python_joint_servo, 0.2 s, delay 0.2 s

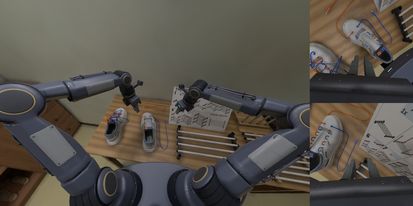R joints 45 37 74 109 -55 66 18, 446 -158 1011, 18 18 -97, 52 -85 -6, 31. L joints 15 29 42 97 -28 71 -11, 439 112 1034, -6 -18 -98, -73 -67 17, 13. Torso joints 527. Base. Head 0 49. Camera 51 -1 1538, 66 0 -75, 0 -100 0
right.servo_j([0.788, 0.647, 1.299, 1.910, -0.963, 1.146, 0.322])
right.gripper.move(0.031)
left.servo_j([0.269, 0.513, 0.731, 1.692, -0.493, 1.231, -0.185])
left.gripper.move(0.013)
torso.move(0.527)
base.move(0.000, 0.000, 0.000)
head.move(-0.001, 0.849)

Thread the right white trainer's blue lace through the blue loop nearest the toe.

right.servo_j([0.426, 0.758, 1.019, 1.827, -1.129, 1.132, 0.814])
left.servo_j([0.396, 0.542, 0.758, 1.696, -0.459, 1.201, -0.391])
head.move(0.001, 0.849)
